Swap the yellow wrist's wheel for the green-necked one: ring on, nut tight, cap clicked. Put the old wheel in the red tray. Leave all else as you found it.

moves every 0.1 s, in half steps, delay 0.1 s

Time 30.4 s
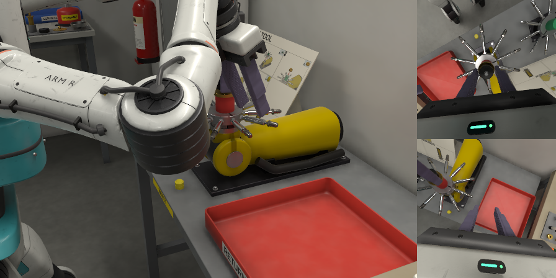C526 R516576436533591525561500421046e484545351 L504584488500600500491500600051e436527520

L500500500500500500460
hold
hold
L502500502500500500490
L502500502500482500490
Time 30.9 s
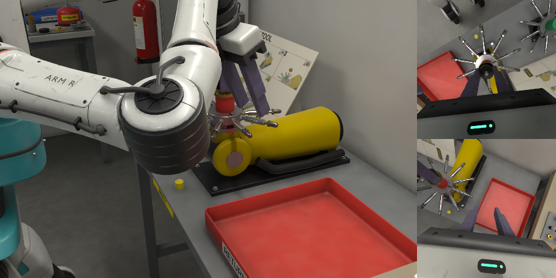C526 R516576436533591525561500421046e484545351 L504584488500600500492500600038e436527519

L502498502500448500490
L502498502500418500500
L502498502500400500500
L502498502500392500500
L502498502500390500500
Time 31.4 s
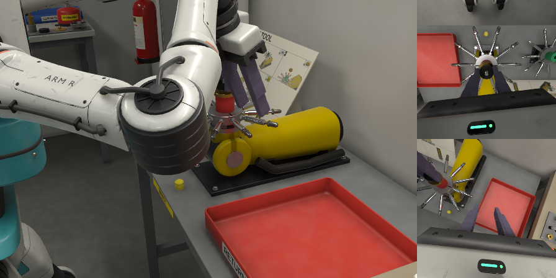C526 R516576436533591525561500420046e484545351 L504584487500600500433500575038e436527519

L500498502500388500500
L499498504500388500500
L499498504500388500500
L499498504500388500500
L499498504500388500500
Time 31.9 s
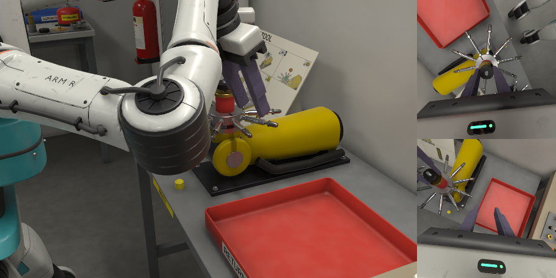C526 R516576436533591525561500420046e484545351 L504584487500600500400500490038e436526519

L497498504500388500500
L497498504500388500500
L497498504500390500500
L497498504500390500500
L496498501500388500500
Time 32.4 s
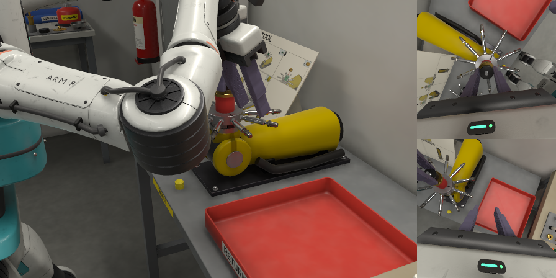C526 R516576436533591525561500421046e484545351 L504584487500600500467500405038e436525519

L496498501500388500500
L496498501500388500500
L496498501500388500500
L496498501500390500500
L496498499500390500500
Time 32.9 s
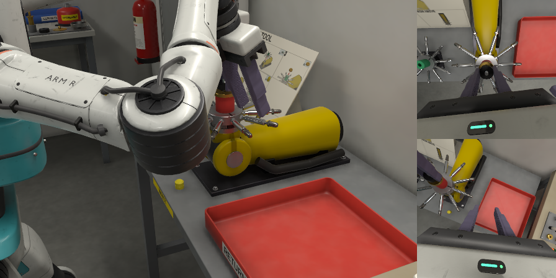C526 R516576436533591525561500421046e484545351 L504584488500600500566500425038e436525519

L496498499500388500500
L498498500500388500500
L498498500500390500500
L498498500500396500500
L498498500500408500500
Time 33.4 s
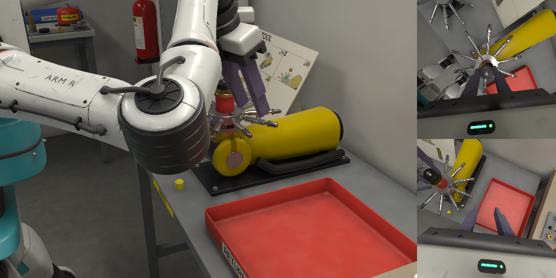C526 R516576436533591525561500421046e484545351 L504584488500600500600500509038e436524519

L498498500500434500500
L500498500500470500500
hold
hold
hold
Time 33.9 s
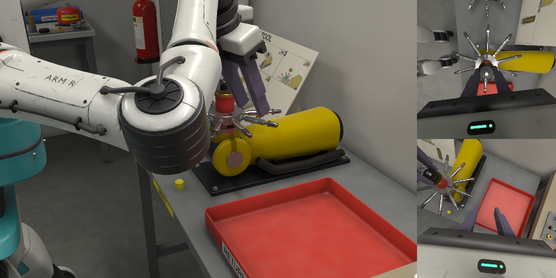C526 R516576436533591525561500421046e484545351 L504584488500600500584500554038e436523519

hold
hold
hold
hold
L500498500500500500512
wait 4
L500500500
L500500500500518500500
L500500500500550500500
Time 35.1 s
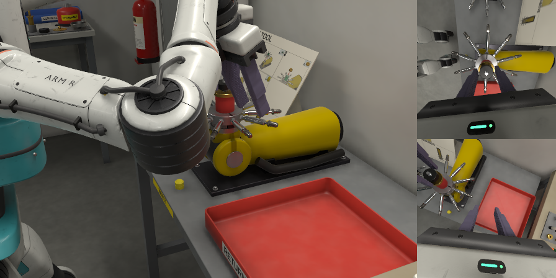C526 R516576436533591525561500421046e484545351 L504583488500600500585500553050e436523519

L500500500500578500500
L500500500500598500500
L500500500500606500500
L500500500500610500500
L500500500500610500500
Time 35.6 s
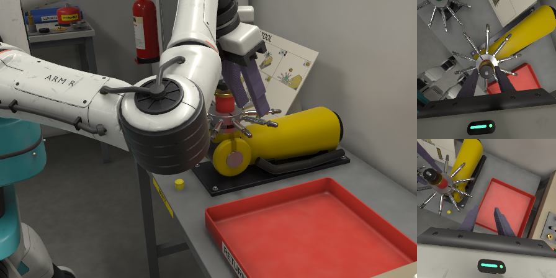C526 R516576436533591525561500421046e484545351 L504583488500600500596500473050e436524519

L500502500500610500500
L500502500500610500500
L500500500500610500500
L500498500500610500500
L500500500500610500500
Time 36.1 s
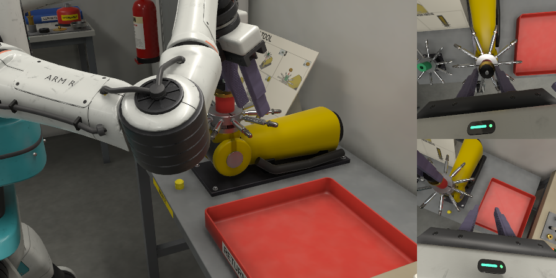C526 R516576436533591525561500421046e484545351 L504583488500600500535500406050e436525519

L500500500500610500500
L500500500500610500500
L500500500500608500500
L500500500500608500500
L500500500500610500500
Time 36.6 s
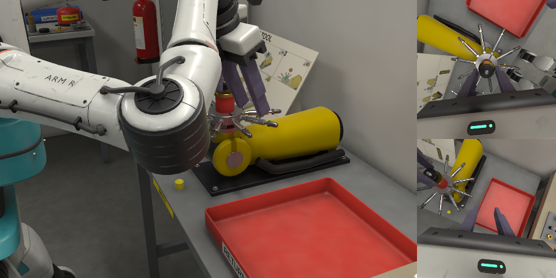C526 R516576436533591525561500421046e484545351 L504583488500600500437500423050e436525519

L500500500500610500500
L500500500500610500500
L500500500500610500500
L500500500500610500500
L500500500500610500500
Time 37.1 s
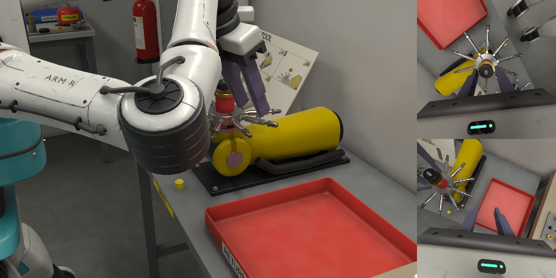C526 R516576436533591525561500421046e484545351 L504583488500600500401500516050e436526519

L500500500500610500500
L500500500500610500500
L500500500500602500500
L500500500502590500500
L500500500502564500500
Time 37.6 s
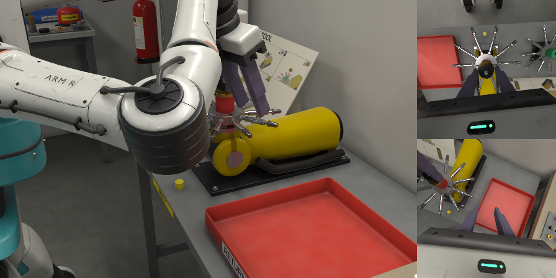C526 R516576436533591525561500421046e484545351 L504583488500600500470500595050e436526519

L500500500500530500500
hold
hold
hold
hold
hold
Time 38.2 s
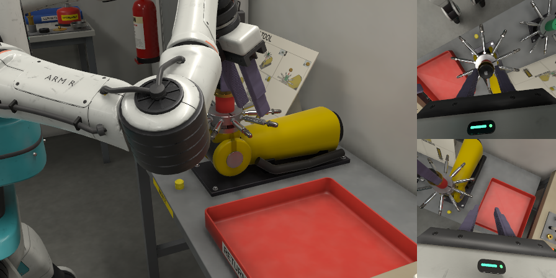C526 R516576436533591525561500421046e484545351 L504583488500600500490500600050e436526519

L500502500
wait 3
L500500500500500500460
L500500500500500500460
L500500500500500500460
hold
L500500502502500500460
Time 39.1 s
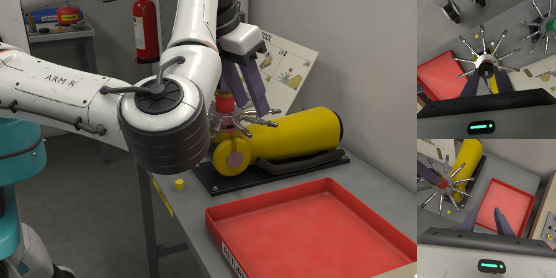C526 R516576436533591525561500420046e484545351 L504583488500600500490500600041e436527519

hold
L500500502500482500500
L500500502500450500500
L500500502500420500500
L500500502500402500500
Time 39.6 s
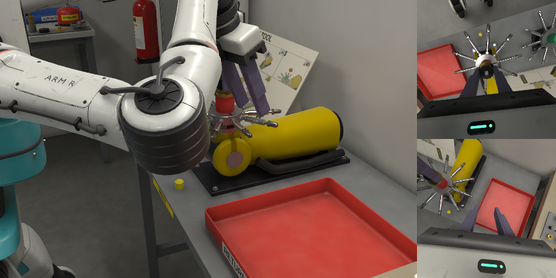C526 R516576436533591525561500421046e484545351 L504583487500600500458500591040e436527519

L500500502500394500500
L500500502500390500500
L500500502500388500500
L500500502500388500500
L500500502500390500500
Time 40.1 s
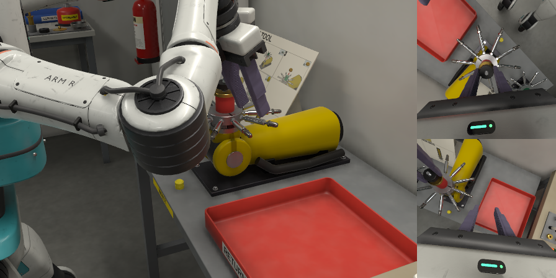C526 R516576436533591525561500421046e484545351 L504583487500600500401500510040e436526519

L500500502500390500500
L498500502500388500500
L498500502500388500500
L498500502500390500500
L498500502500390500500
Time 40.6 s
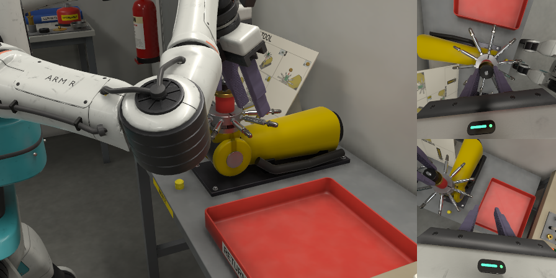C526 R516576436533591525561500421046e484545351 L504583487500600500441500419040e436525519

L498500502500390500500
L498500502500388500500
L498500502500388500500
L498500502500390500500
L498500502500390500500
